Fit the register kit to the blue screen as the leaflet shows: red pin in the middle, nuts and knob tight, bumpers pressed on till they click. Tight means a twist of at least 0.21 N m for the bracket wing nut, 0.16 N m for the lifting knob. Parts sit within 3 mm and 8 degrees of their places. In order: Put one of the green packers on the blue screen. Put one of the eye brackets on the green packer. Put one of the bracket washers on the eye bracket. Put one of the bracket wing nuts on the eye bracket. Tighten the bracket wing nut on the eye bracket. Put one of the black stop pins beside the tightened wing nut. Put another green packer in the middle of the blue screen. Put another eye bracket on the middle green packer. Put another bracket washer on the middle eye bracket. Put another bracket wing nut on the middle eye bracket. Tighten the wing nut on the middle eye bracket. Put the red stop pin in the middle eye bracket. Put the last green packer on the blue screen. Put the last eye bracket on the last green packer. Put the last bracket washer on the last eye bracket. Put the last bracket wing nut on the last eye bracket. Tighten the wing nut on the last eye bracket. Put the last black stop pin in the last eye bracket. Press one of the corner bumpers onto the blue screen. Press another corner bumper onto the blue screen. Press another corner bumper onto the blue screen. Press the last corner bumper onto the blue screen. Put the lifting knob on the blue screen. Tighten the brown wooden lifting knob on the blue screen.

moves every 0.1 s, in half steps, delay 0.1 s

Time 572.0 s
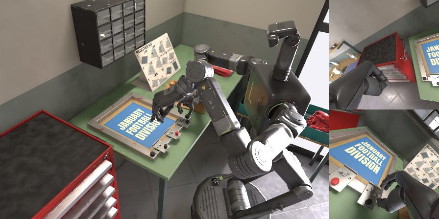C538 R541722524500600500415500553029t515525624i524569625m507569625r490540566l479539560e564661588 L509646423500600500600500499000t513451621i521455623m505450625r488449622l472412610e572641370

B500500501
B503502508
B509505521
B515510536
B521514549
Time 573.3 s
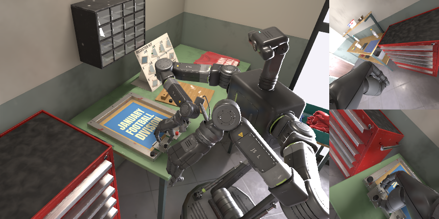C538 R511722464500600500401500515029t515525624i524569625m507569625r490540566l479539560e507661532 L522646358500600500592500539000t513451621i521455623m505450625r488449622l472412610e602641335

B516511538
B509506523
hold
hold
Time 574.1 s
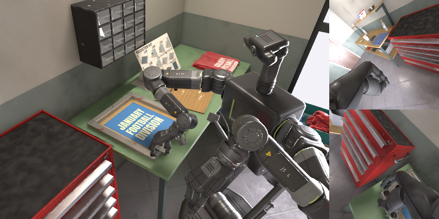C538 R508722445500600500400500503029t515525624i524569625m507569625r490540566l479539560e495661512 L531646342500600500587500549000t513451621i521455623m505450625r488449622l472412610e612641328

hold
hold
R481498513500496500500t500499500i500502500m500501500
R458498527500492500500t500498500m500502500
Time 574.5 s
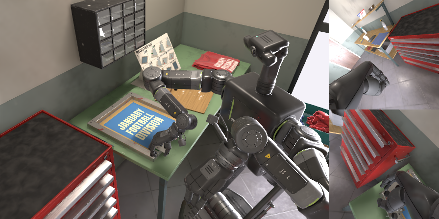C538 R508722445500600500400500503029t515525624i524569625m507569625r490540566l479539560e495661512 L531646341500600500587500549000t513451621i521455623m505450625r488449622l472412610e612641328

R439498562500486500500 L500498502
R437498596500482500500
R439498625498478500500e573480679
R449498639498478500500e601480685
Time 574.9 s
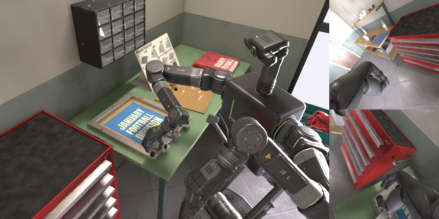C538 R498722455500600501400500495033t515523624i524571625m507571625r490540566l479539560e499659530 L530646341500600500587500549000t513451621i521455623m505450625r488449622l472412610e612641328

R460498645498480502500
R469498647500482502500
R480498647500484500500
R487498648500484500500
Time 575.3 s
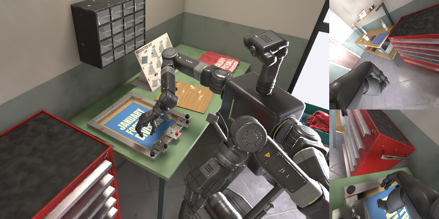C538 R489722481500600500402500481033t515523624i524571625m507571625r490540566l479539560e521657564 L530646341500600500587500549000t513451621i521455623m505450625r488449622l472412610e612641328

R497498650500486500500
R504498649500486500500
R514498649502486500500e659490541
R520498647502484502500e648478525
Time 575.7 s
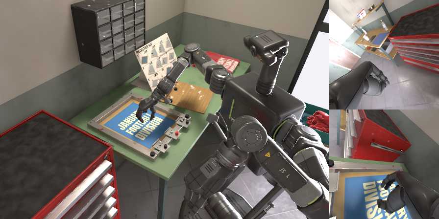C538 R488722510500600499404500472033t515523624i524571625m507571625r490540566l479539560e554656582 L530646342500600500587500549000t513451621i521455623m505450625r488449622l472412610e612641328

R531498645500484502500e635466510
R539498644500484500500e615460498
R548498640502482500500e605470492
R553498635502482500500e596496488
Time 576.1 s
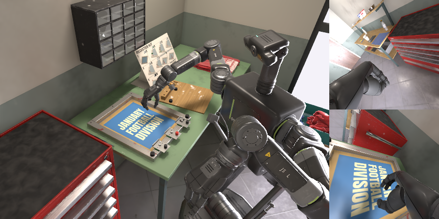C538 R493722538500600499407500462033t515523624i524571625m507571625r490540566l479539560e580651585 L531646342500600500587500549000t513451621i521455623m505450625r488449622l472412610e612641328

R564498633500480500500e595524484
R571498626500480500500e592546479
R581498616500478500500
R584502602500476498500
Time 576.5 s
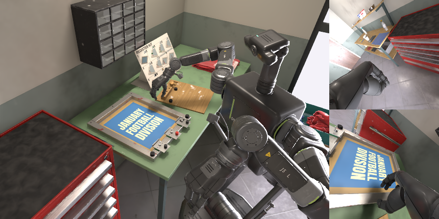C538 R505722565499600500413499451033t515523624i524571625m507571625r490540566l479539560e599654582 L531646342500600500587500549000t513451621i521455623m505450625r488449622l472412610e612641328

R579514574500478498500e546516482
R565530541500482498500e524480490
R542540514e511472496
R522540502502496498500e500486500
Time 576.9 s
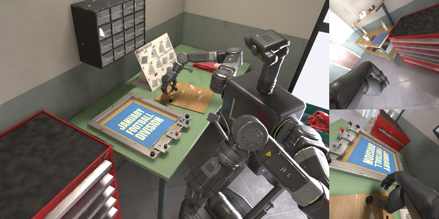C538 R520725580499600499420499440033t515523624i524571625m507571625r490540566l479539560e609657578 L531646342500600500587500549000t513451621i521455623m505450625r488449622l472412610e612641328

R507524495
hold
hold
hold
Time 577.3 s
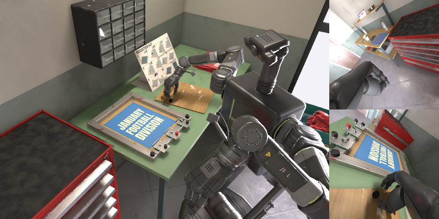C538 R523730580500600500421500439033t515523624i524571625m507571625r490540566l479539560e609656578 L531646342500600500587500549000t513451621i521455623m505450625r488449622l472412610e612641328

R498498498
hold
R499500496
R497500493
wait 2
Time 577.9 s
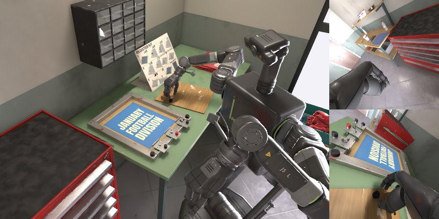C538 R523730580500600500421500439033t515523624i524571625m507571625r490540566l479539560e609656578 L531646342500600500587500549000t513451621i521455623m505450625r488449622l472412610e612641328

hold
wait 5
R497518495e493496503
R497536495e482494507
R497542495e480496508
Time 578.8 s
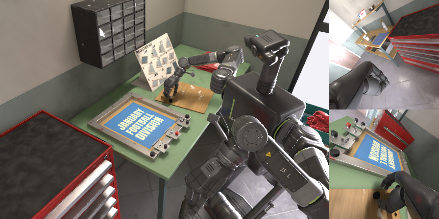C538 R523732580500600500421500439033t515523624i524571625m507571625r490540566l479539560e609656578 L531646342500600500587500549000t513451621i521455623m505450625r488449622l472412610e612641328

R498534498e487498506
R498524498e487498506
R500518498e489496504
R500510498e493496503
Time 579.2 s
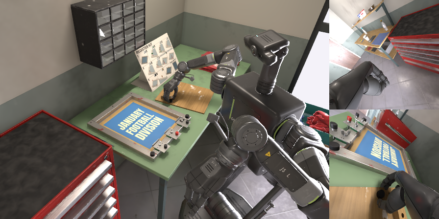C538 R522739579500600500421500439033t515523624i524571625m507571625r490540566l479539560e605655580 L531646342500600500587500549000t513451621i521455623m505450625r488449622l472412610e612641328

R500506498
hold
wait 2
Rt500506500i500496500m500495500
hold
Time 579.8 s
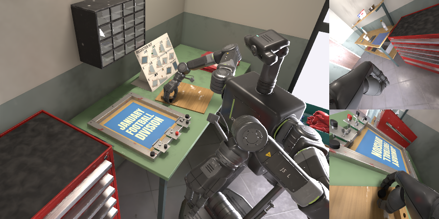C538 R523740580500600500421500439033t515522624i524571625m507571625r490540566l479539560e604655580 L531646342500600500587500549000t513451621i521455623m505450625r488449622l472412610e612641328

Ri500496500m500495500
Rt500505500i500496500m500495500
Rt500505500i500496500m500495500
Rt500505500i500496500m500495500
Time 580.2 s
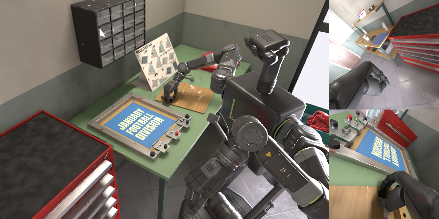C538 R523740580500600500421500439023t515527625i524566625m507565625r490540566l479539560e604655580 L531646342500600500587500549000t513451621i521455623m505450625r488449622l472412610e612641328

Rt500506500i500495500m500498500
Rt500501499i500495500m500500499
Rt500504499i499500500m500498499
Rt501509497i499498499m499495498r500500499l500500499
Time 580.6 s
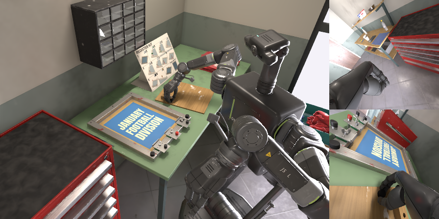C538 R523740579500600500421500439019t515529625i524562626m507563626r490540566l479539560e604654580 L531646342500600500587500549000t513451621i521455623m505450625r488449622l472412610e612641328

R498500500t502515496i499497498m499493498r500500497l501500497
Rt502516496i499494498
Rt501515496r500500497
R498496498r500500497l501500497
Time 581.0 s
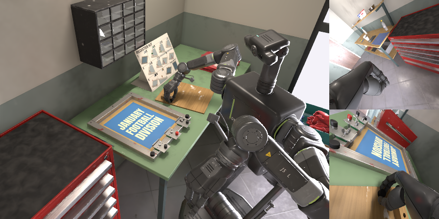C538 R523740580500600500421500439017t515530624i524562625m506562625r490540564l479539557e604655580 L531646342500600500587500549000t513451621i521455623m505450625r488449622l472412610e612641328

R497474495m500493497
R489450492i499493498r500500497
R461432472r500500497l500500498
R430436450
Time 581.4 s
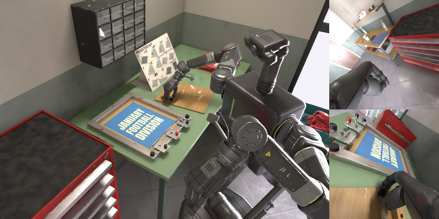C538 R522736579500600500421500439016t515531624i524562625m506562625r490540561l479539555e605652580 L531646342500600500587500549000t513451621i521455623m505450625r488449622l472412610e612641328

R398458427r500501497l500501498
R381482418
R372496412
R374498412t500514496m500493498r499501499l500501499e366482507
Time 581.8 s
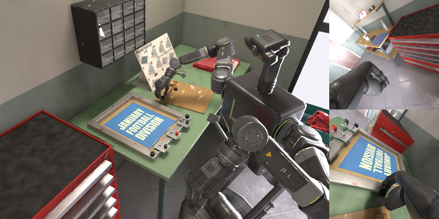C538 R505728568500600500421500439016t515531624i524562625m506562625r490541558l479540552e591646583 L531646341500600500587500549000t513451621i521455623m505450625r488449622l472412610e612641328

R374498412e364490498
R376498413
R374496412m500493497r500501499l500501499
R376498413
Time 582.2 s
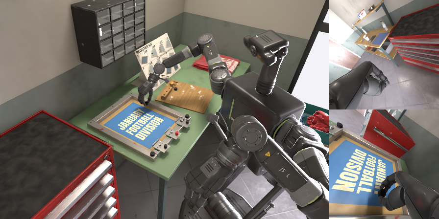C538 R481728551501600500421500439016t514531624i524562625m506562626r490542557l479541551e565644583 L531646342500600500587500549000t513451621i521455623m505450625r488449622l472412610e612641328

R376498413
R376498413
R376496415
R378496415
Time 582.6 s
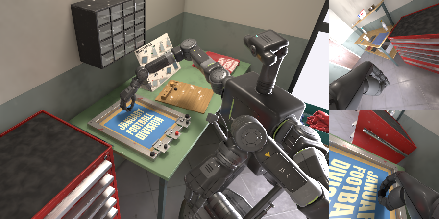C538 R457728535501600499421500439016t514531624i524562625m507562626r490542556l478542551e542652577 L530646342500600500587500549000t513451621i521455623m505450625r488449622l472412610e612641328

R387496421
R398496429
R417496443
R437496457e444518442
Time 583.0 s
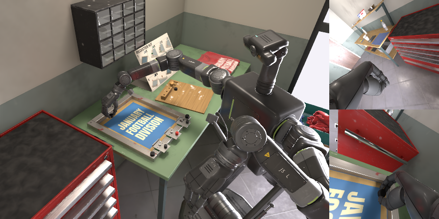C538 R435728519501600499421500439016t514531624i524562625m507562626r490542556l478542551e522662564 L530646341500600500587500549000t513451621i521455623m505450625r488449622l472412610e612641328

R460502474
R478508486
R493508495
hold
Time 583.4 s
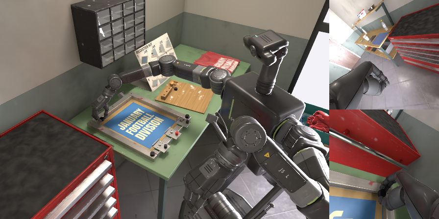C538 R425729513501600500421500439016t514531624i524562625m507562626r490542556l478542551e514665555 L530646341500600500587500549000t513451621i521455623m505450625r488449622l472412610e612641328

R502498500
hold
hold
hold
hold
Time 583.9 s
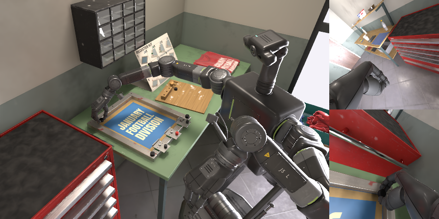C538 R424730512500600500421500439016t514531624i524562625m507562626r490542556l478542551e514666555 L530646341500600500587500549000t513451621i521455623m505450625r488449622l472412610e612641328

R506494501
hold
Rt502513497m499492497r500501500
hold
hold
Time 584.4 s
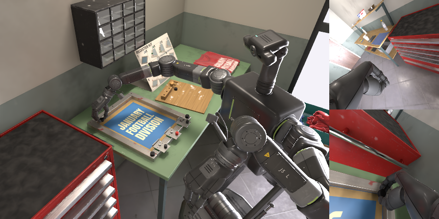C538 R425730513500600500421500439016t514531625i524562625m506562626r490543556l478542551e514666555 L530646341500600500587500549000t513451621i521455623m505450625r488449622l472412610e612641328

hold
hold
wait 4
R487496502
R471496503t500514496
